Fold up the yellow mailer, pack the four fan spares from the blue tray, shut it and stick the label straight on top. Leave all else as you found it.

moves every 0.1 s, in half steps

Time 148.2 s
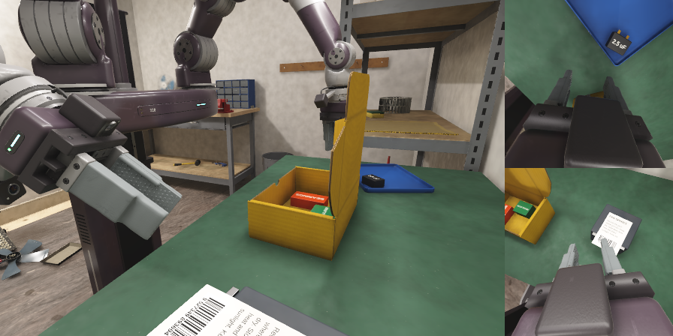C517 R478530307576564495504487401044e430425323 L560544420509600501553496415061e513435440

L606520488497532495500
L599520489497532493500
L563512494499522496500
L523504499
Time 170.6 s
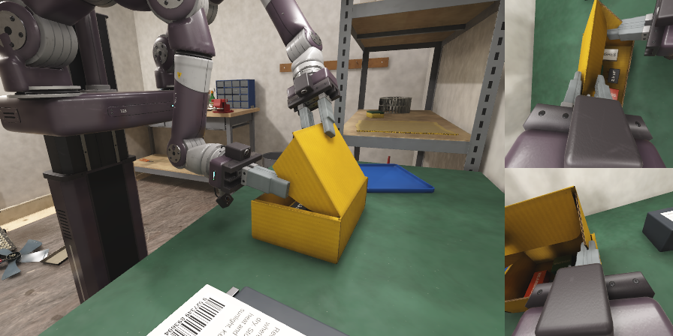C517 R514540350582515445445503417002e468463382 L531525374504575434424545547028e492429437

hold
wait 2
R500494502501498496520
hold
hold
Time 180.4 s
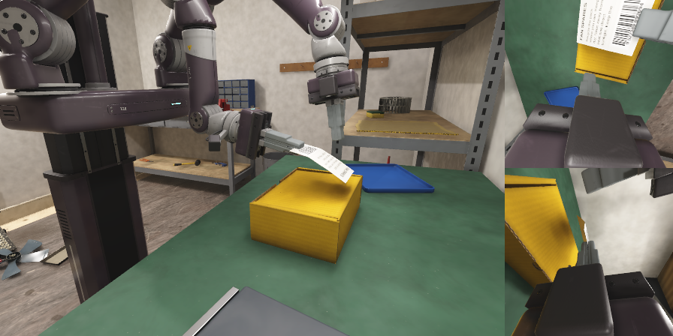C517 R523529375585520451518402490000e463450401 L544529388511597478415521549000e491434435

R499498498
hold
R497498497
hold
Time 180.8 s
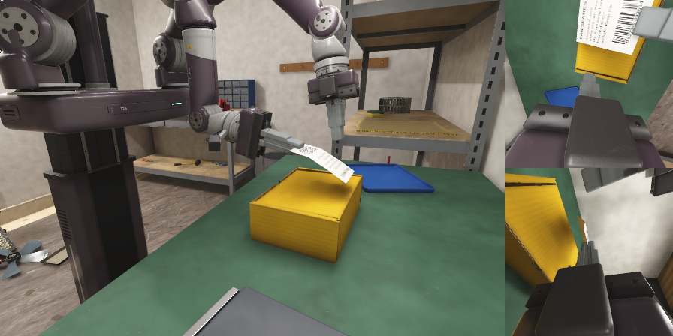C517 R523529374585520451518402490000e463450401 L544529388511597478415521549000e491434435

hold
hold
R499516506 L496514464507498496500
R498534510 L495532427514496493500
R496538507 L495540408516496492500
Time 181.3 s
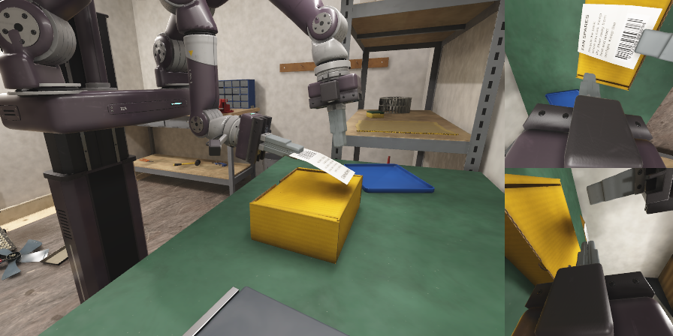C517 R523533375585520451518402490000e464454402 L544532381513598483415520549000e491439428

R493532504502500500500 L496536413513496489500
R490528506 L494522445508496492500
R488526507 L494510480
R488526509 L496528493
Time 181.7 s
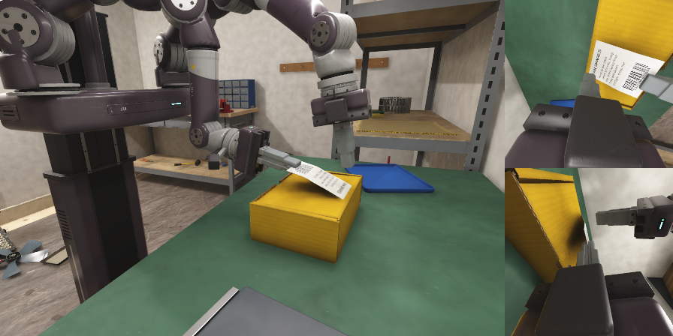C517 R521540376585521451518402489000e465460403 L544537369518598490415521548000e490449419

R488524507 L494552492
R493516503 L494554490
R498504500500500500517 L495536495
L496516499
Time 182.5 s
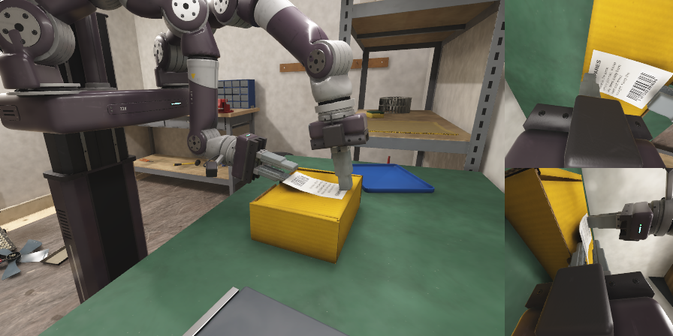C517 R520543377585521451518402489017e465463404 L543547367518598489415521548000e491457417

R458490523498494500483
R455496524497486495500
R462508520497478493500
R473520512498474491500
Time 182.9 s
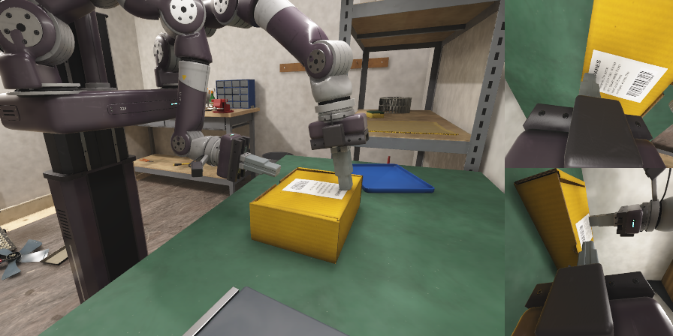C517 R511543382590518459517402493000e463465407 L543547367518598489415521548000e491457417

R482530506498476491500
R500536500497486495500
R512534493499494498500
R512520493
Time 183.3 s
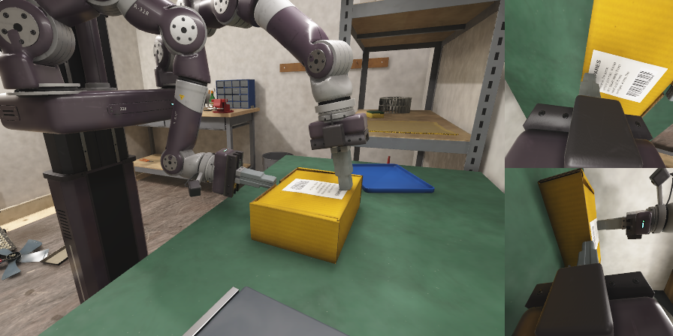C517 R511550382594514469513401496000e464475402 L543547367518598489415521548000e491457417

hold
hold
R500500498
L493502503
L479504511501500502500
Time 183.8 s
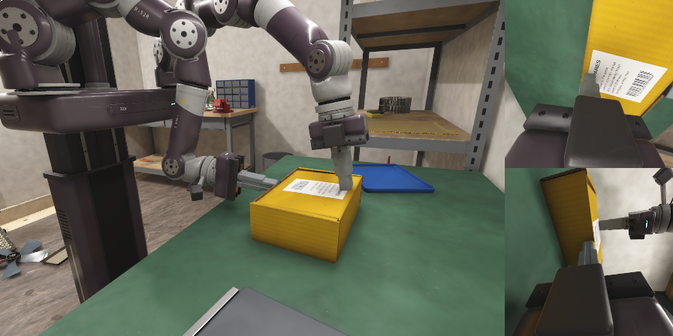C517 R511551381594513470513401496000e464476401 L543547367519598489415522548000e491457417

L462508522
L450508529503500505500
L443508534
L441508533504500507500
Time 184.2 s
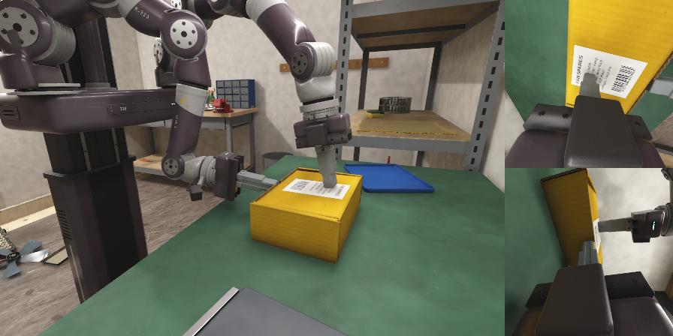C517 R511551381594514470513401496000e464476401 L535548372518598489415521549000e488450418

L441510533
L443508534504498507500
L442508536504498507500
L445502532504500507500
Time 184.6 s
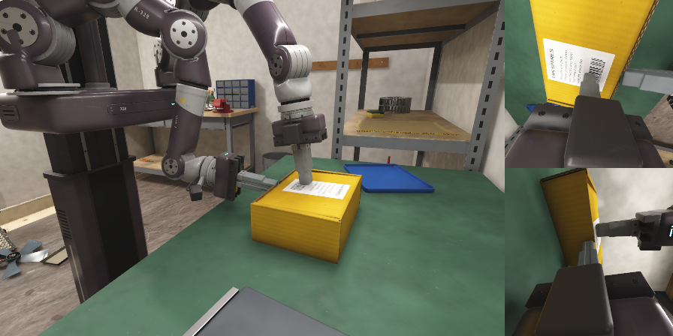C517 R511551381594514470513401496000e464476401 L525548378515598491415518549000e484443420

L455496524504500507500
L488484497501500504500
L525476465500500500500
L551482440499500498500
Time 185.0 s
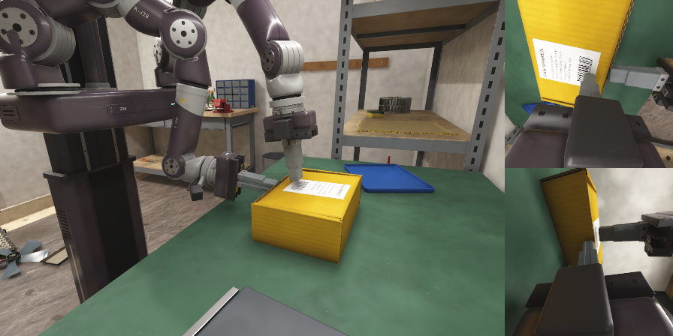C517 R512551381594514470513401496000e464476401 L522546377513599492414516549000e482441420

L565492427497500495500
L567498423496500493500
L560502430496500493500
L534512459
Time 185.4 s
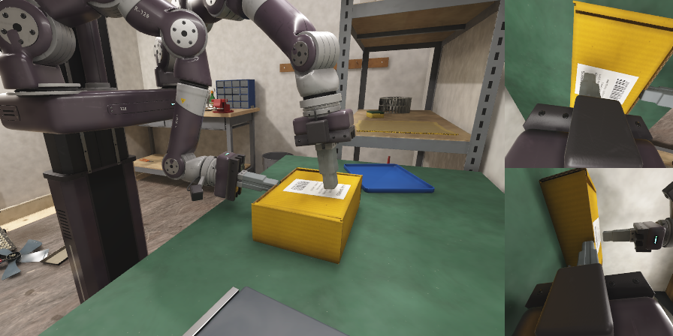C517 R512551381594514470513401496000e464476401 L536545361517598490415519549000e487455414

L505520489
L477516511498500500500
L455506524500500502500
L443508532503498505500
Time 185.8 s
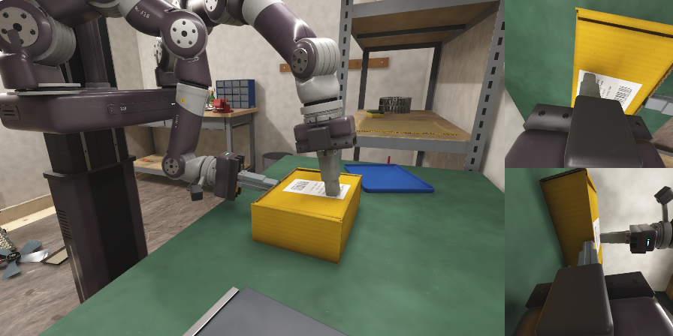C517 R511551381594514470513401496000e464476401 L533548362517598489415520549000e487455414

L443508534503498505500
L443508534503500505500
L442508536505500505500
L442510536505500505500
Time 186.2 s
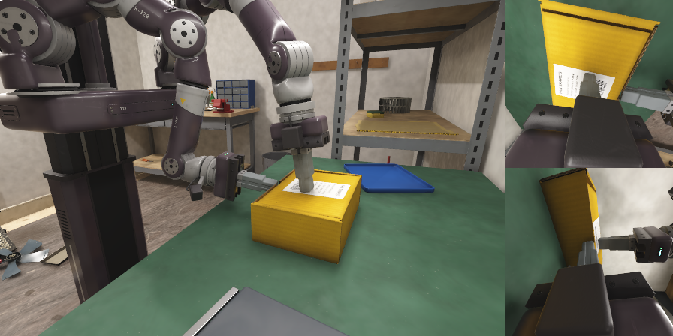C517 R511551381594514470513401496000e464476401 L523548368515598491414518549000e482447415

L443506534503500505500
L452492528503500507500
L469476519
L486476507501500502500
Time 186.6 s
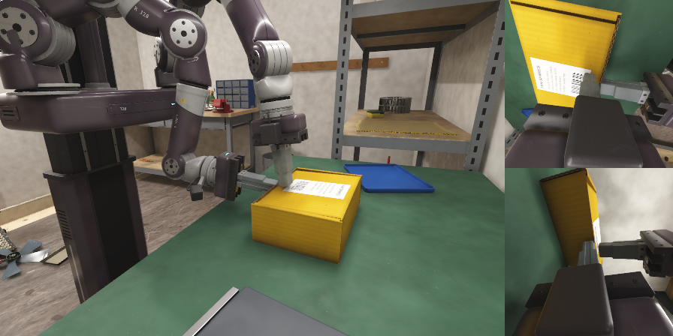C517 R512551381594514470513401496000e464476401 L514546373513599492414515549000e478441417

hold
hold
L498498501
R493498496500500500527 L497492503500500500528
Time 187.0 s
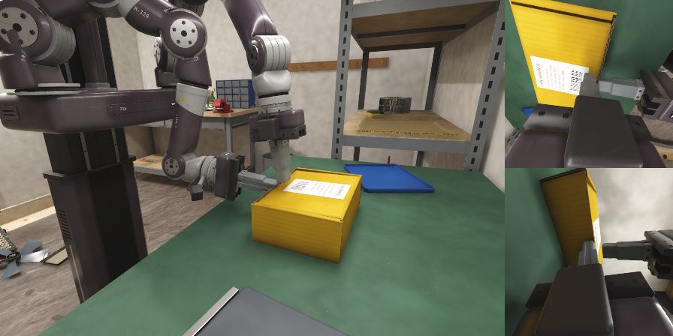C517 R512551381594514470513401496000e464476401 L514545373512599493414514549000e478440418

R467494474 L496462518
R441488447500500500528 L496432536500500500538
R434488423 L502434560500502500500
R439490410500500500510 L510450580502502500507
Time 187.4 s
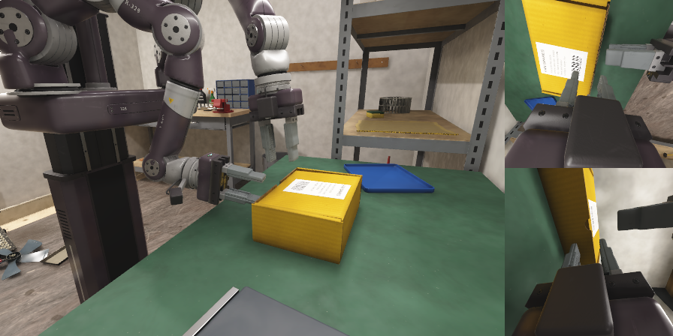C517 R504550373594514470514401496039e464476390 L513536378512599492414515549038e476430424

R449490404 L517464592
R457486405500500498506 L521470595502500500508
R467476404500502498500 L520470597
R476468402500502498505 L518468599500500500507
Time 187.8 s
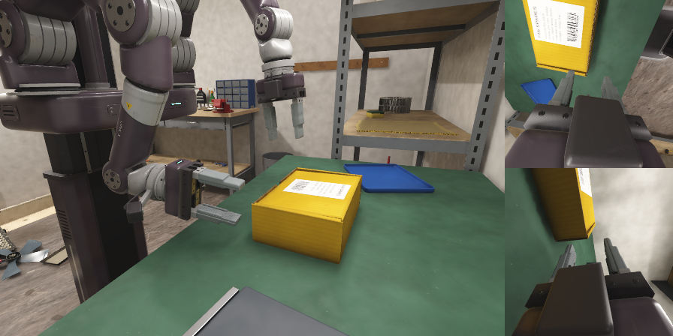C517 R494548353594514470514401496055e457474359 L518529397512599492415514550053e476421437

R482464401 L518468599500498500500
R485464408500498500500 L517472592
R491474442e447466455 L511482558502498500500
R497490479e476486490 L505492524
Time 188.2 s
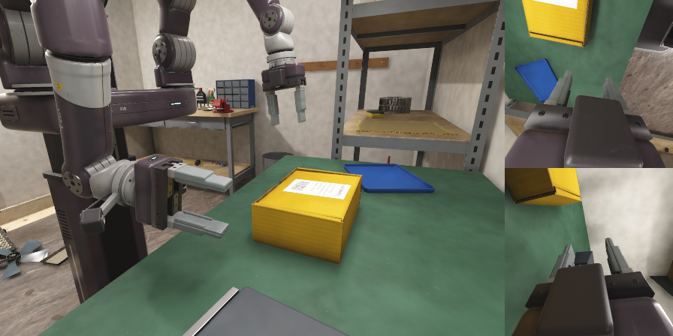C517 R490540332594514470513401496060e443465340 L521523416512599492414515549060e475416448

Re498498501
hold
hold
hold
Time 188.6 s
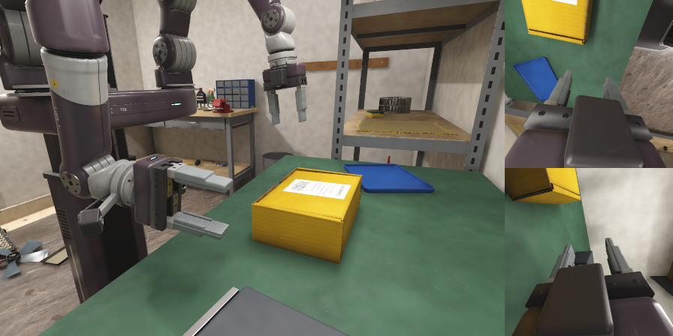C517 R490540331594514470513401496060e443465340 L522523417512599493414514549060e475416448

hold
hold
hold
hold
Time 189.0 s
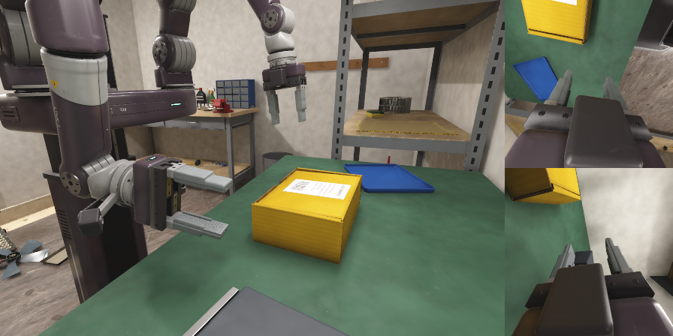C517 R490540331594514470513401496060e443465340 L522523417512599493414514549060e475416448

hold
hold
hold
hold
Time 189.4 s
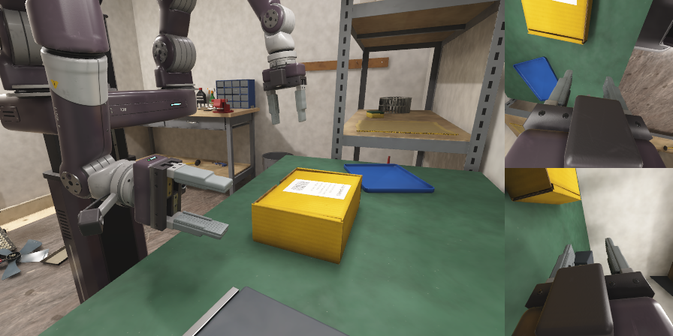C517 R490540331594514470513401496060e443465340 L522523417512599493414514549060e475416448

done
